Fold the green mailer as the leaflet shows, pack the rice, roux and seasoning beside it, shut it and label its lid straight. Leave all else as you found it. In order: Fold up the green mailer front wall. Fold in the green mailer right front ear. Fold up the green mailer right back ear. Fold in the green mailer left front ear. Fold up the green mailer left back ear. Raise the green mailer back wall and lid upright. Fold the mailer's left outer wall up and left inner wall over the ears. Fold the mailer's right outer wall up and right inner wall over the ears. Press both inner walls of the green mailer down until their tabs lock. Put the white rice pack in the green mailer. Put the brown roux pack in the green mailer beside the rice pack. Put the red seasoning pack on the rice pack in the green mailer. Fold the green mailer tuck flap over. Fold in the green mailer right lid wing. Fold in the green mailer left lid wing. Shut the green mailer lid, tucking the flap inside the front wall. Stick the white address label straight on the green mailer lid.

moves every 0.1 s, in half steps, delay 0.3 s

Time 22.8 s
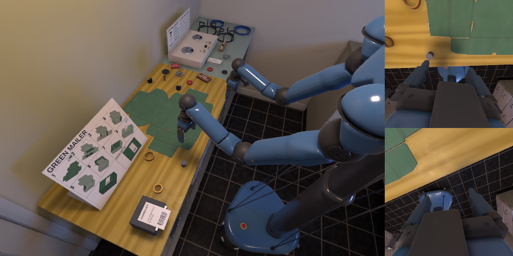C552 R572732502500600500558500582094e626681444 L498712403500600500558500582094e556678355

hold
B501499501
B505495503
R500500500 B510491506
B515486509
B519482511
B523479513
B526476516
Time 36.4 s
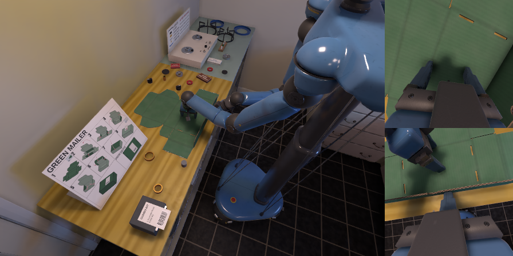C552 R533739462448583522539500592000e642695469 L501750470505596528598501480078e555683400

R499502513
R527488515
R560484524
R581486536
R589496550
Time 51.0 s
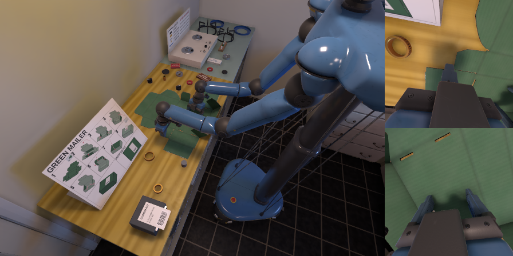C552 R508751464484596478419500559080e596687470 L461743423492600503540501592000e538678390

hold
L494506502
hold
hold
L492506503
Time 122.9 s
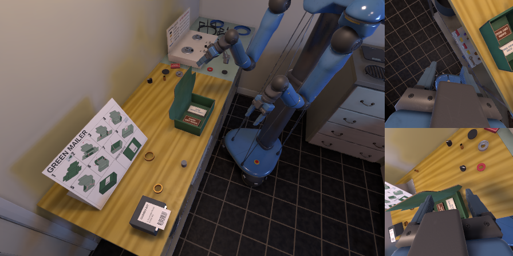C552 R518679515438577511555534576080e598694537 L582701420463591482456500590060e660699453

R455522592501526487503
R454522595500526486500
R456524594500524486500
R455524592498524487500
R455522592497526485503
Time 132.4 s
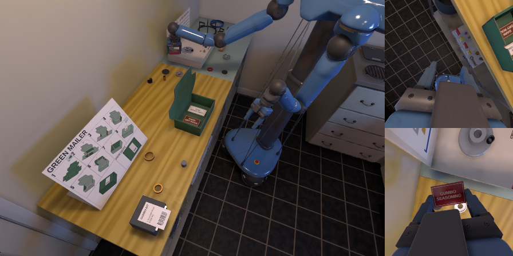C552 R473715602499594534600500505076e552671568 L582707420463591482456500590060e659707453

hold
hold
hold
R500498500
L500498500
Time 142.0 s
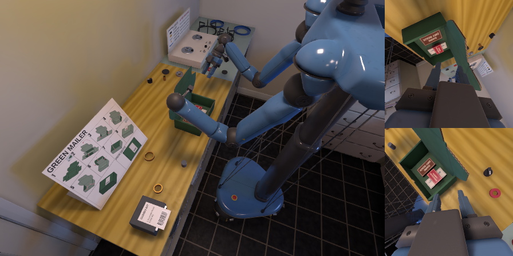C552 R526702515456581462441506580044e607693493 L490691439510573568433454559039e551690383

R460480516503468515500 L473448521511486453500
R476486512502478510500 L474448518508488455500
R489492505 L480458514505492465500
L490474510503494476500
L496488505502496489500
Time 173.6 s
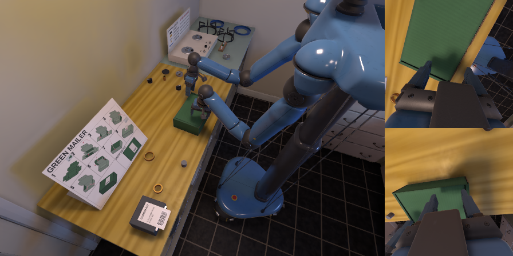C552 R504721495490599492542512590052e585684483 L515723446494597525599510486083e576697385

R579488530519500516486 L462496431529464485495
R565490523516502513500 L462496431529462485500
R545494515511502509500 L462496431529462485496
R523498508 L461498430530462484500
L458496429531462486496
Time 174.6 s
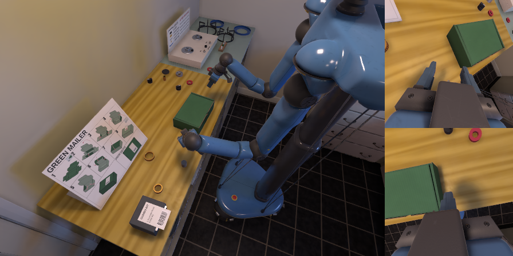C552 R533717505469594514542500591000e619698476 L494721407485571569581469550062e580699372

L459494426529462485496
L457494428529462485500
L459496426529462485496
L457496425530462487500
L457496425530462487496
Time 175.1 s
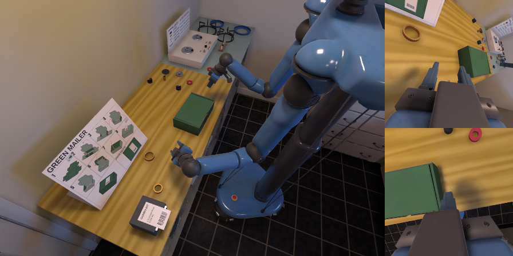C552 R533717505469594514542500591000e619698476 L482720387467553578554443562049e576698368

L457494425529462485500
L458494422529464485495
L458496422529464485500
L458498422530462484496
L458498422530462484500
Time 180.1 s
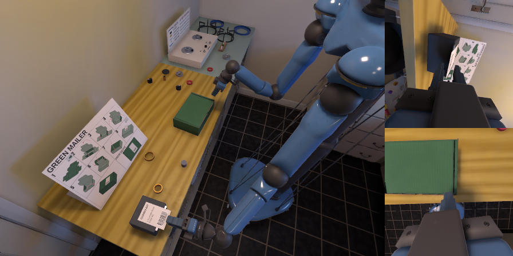C552 R539717485467594509526500597000e629698472 L477732305408524532477403508025e586687335

hold
hold
L500498500500500500492
hold
hold
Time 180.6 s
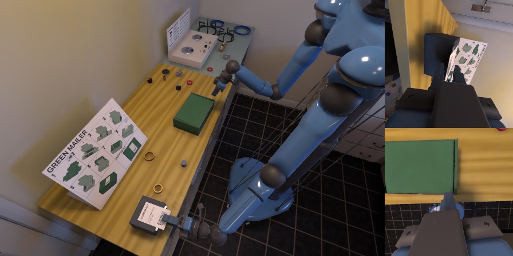C552 R539717485467594509526500597000e629698472 L474732306408524532477403508025e583686335

L502500499
L500500500500500500493
hold
L500500500500500500496
hold
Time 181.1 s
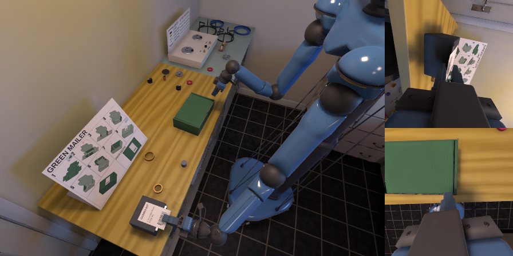C552 R539717485467594509526500597000e629698472 L474732306408524532477403508017e583686335

L502500499500500500497
L502496499
L504496499
L506478498
L510456498
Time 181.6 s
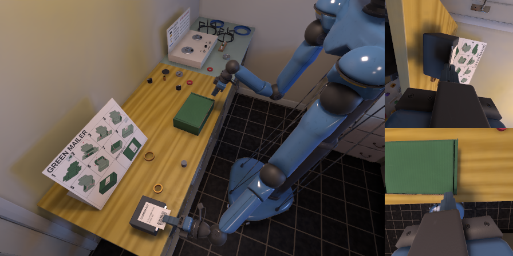C552 R539717485467594509526500597000e629698472 L473731306408523532478403508000e583686335

L512438496
L512432499
L509446499
L504466499
L499484498
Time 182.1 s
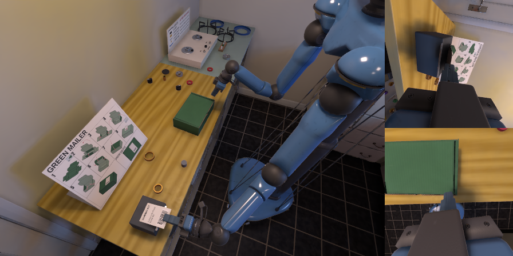C552 R539717485467594509526500597000e629698472 L475723305408524532477403508000e587689337

hold
hold
hold
hold
hold
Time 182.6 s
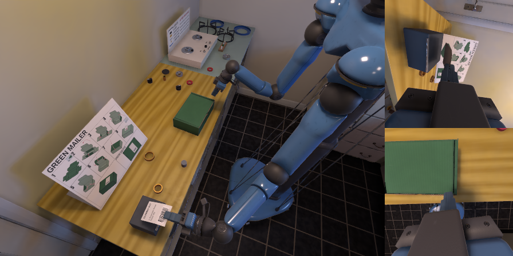C552 R539717485467594509526500597000e629698472 L476714305408525532477403508000e589690339

L500498500
L501498497
hold
hold
hold
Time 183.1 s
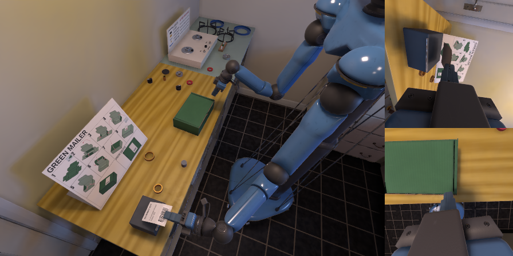C552 R539717485467594509526500597000e629698472 L476714305408524532477403508000e589690339

R492500503493500500500 L510500518501502502500
R479500508484500501500 L521500537501502504500
R463500513472500502500 L530500564502502506500
R452500519463498503500 L536498590502504506500
R446498520457498505500 L535500603502504506500
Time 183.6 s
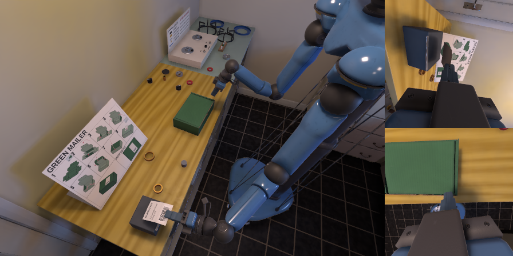C552 R538717485467594505526504597000e628698473 L477714307408523533478403507000e590690339

R446496520456500504500 L533500604503502505500
R446494520456500504500 L531500605503502505500
R446494520457498505500 L530500603502502506500
R445494519457498505500 L532500602
R448492519459500504500 L532498602502502503500
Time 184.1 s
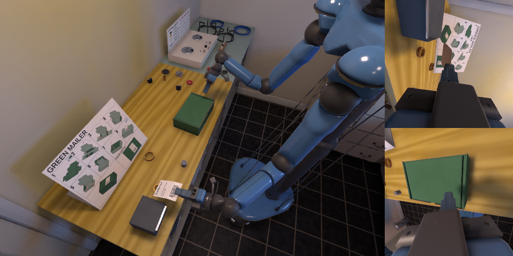C552 R524717491464589471524539589000e616694480 L487714332408518535483402506000e605698355

R461494515470500502500 L530498603503504505500
R475496510480500502500 L530500603502504506500
R489496505 L533500604502502506500
L534500601503502505500
L532500602502504503500
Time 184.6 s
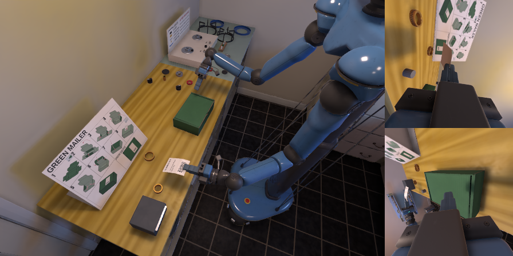C552 R511716495462572442522568570000e603687492 L495714361408514537487401505000e622699367

L532498602501504504500
L531498605501504504500
L532500609501504504500
L533500611502506506500
L535500610503508505500
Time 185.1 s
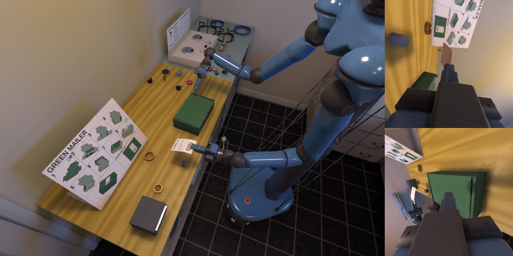C552 R510715496462570440521570568000e602686493 L504714389408510539491400504000e636698366

R500500500 L531498605502508503500
L528496600501506504500
L527496598
L525498599501502502500
L523500596502498503500
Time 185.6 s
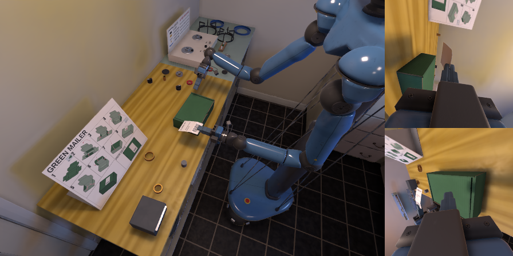C552 R510715496462570440521570568000e602686493 L513714419410505543496400502000e637697358

L521502593502496503500
L522502594
L522500599501500502500
L522504602
L519512597501502502500
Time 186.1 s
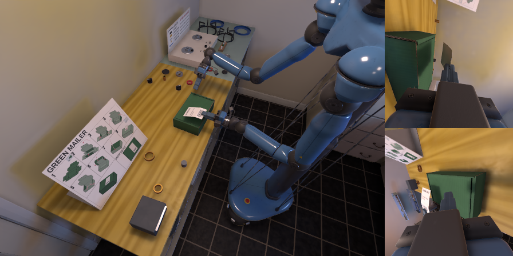C552 R510715496462571440521570568000e602686493 L520714445409502542498400501000e625699359

L508524568
L496534532
L493528507
hold
hold
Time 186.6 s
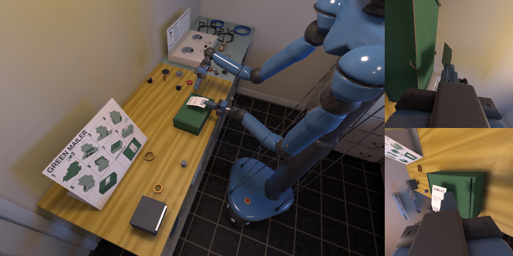C552 R510715496462570440521570568000e602686493 L524718468409500542500400500000e615699374

hold
L500516500
L498532501498500497500
L498536501494500487500
R499500498 L498530501490500478500
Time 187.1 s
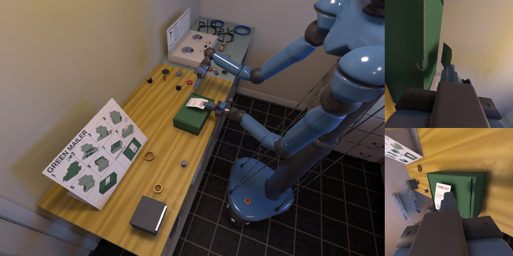C552 R510715496462570440521570568000e602686493 L523721468410500543500400500000e614699376

R497502492 L500518500490500478500
R495506486 L502508499491500480500
R494510485 L500504500492500481500
R492512481498500501500 L500502500492500481500
R482524464 L498500501488500476500
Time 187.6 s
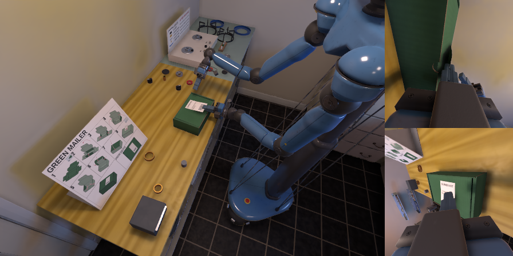C552 R509716495462570440521570568000e602686493 L523728469411517542485401507000e613698377

R473538443 L498502501485500471500
R472546435 L498500501488500476500
R474544442 L498500501493500483500
R485534464 L498500501496500491500
R495524489
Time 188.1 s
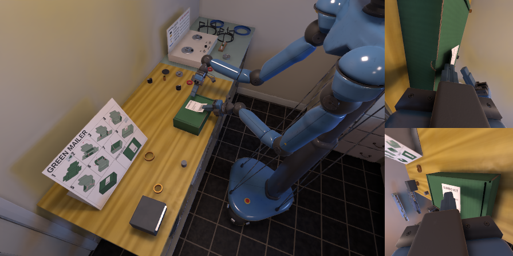C552 R505723485462570440521570568000e601686490 L523729469417540539464408517000e612698377

R500516500
R501508502
R503502501
R509494499
R523490491
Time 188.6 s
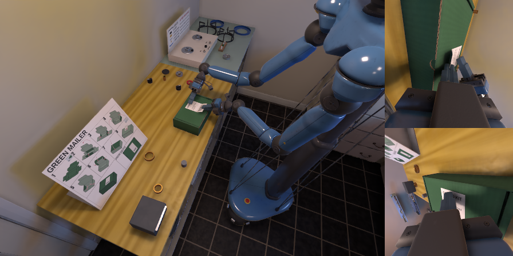C552 R502730478461570439521571568000e599686487 L522729469419546538459411519000e611698379

R532492487
R528500488
R520510491
R511512495
R503510498 L500500500500500500512
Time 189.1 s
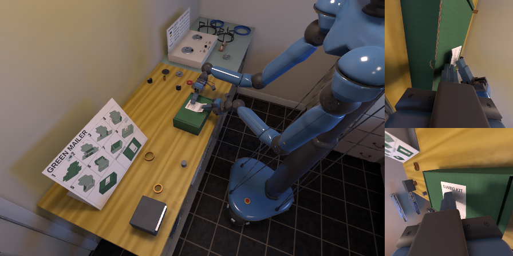C552 R506729476461570440521570568000e604688485 L522729469419546538459411519000e611698379

R503508498500500500500 L500498500
hold
L500500500
hold
L502496499
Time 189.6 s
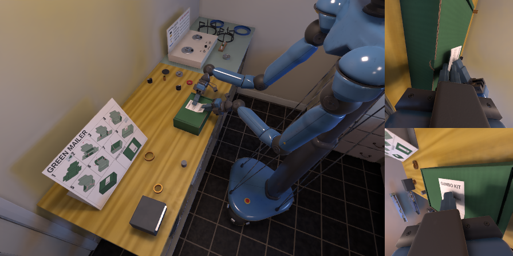C552 R508730475461569440521571568000e607690484 L522729469419545538459411519012e611698379

L505494497
L516494491
L530494487
L538494481
L542494476499500498515
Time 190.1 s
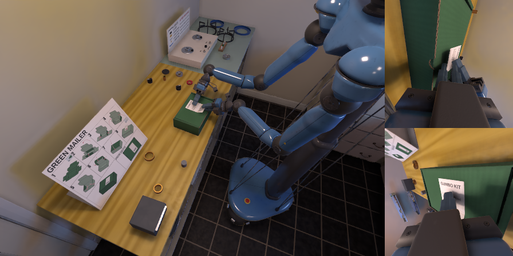C552 R508730475461569440521571568000e607690484 L523728469419545538459411519012e612698378

L543482463497500495500
L542468449496500491531
L542458441494500487500
R502504499 L539458441493500486520
R505498497 L530468455495500489500
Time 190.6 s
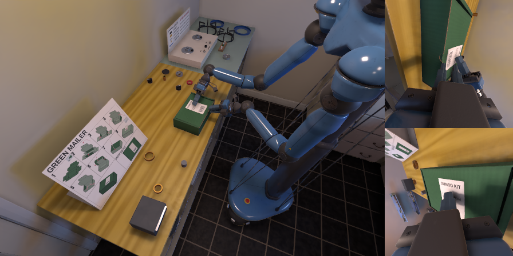C552 R508730475461569440521571568000e607690484 L534725461421548537457412521023e617699370

R513492494 L518478470497500492500
R528484488 L509488484
R541480481
R542488480
R536500482
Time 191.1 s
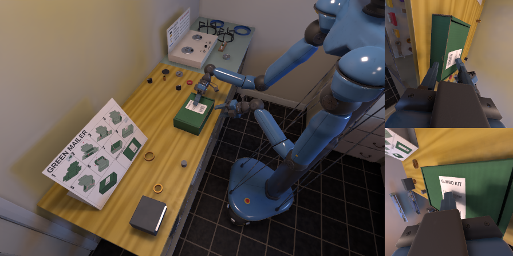C552 R510729474461570440521570568000e608691483 L543716449426557535448418525051e623699359

R524512488
R511518495
R505518497
hold
R503488501
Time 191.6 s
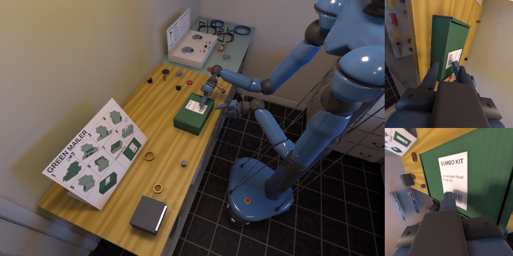C552 R520729470461570440521570568000e617695480 L543716448426557535448418525051e623699359

R509468506500500500521
R528456522
R546452539500500500540
R558452548500500500540
R560452548500500500540
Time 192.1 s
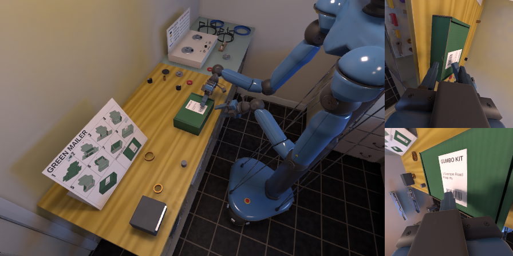C552 R521726471461570440521570568000e619695480 L543716448426557535448418525051e623699359

R560454548500500500533
R556456546500498500527
R541464535
R528478522499500498500
R515490511
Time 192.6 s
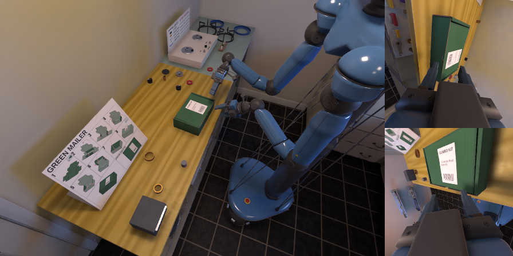C552 R537713484460570440521570568065e626697481 L543716449426557535448418525051e623699359

hold
hold
hold
hold
hold
R499500498
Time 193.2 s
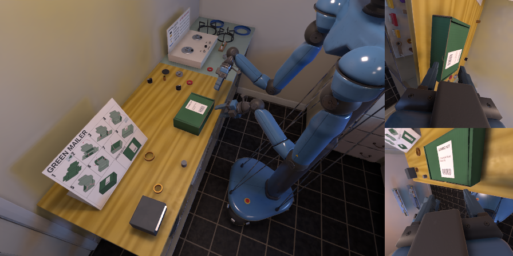C552 R542709488461570440521570568070e627697482 L543716448426557535448418525051e623699359

hold
hold
hold
R500498500
hold
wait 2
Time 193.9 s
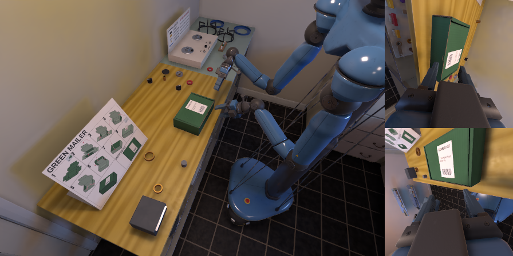C552 R542709488461570440521570568070e627697482 L543716448426557535448418525051e623699359

hold
hold
hold
hold
hold
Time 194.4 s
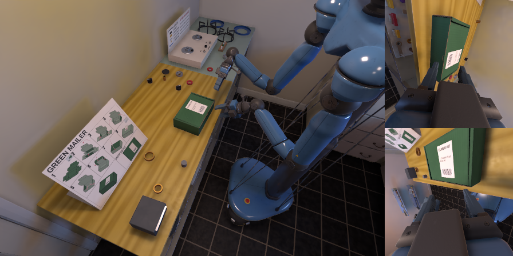C552 R542709488461570440521570568070e627697482 L543716448426557535448418525051e623699359

done
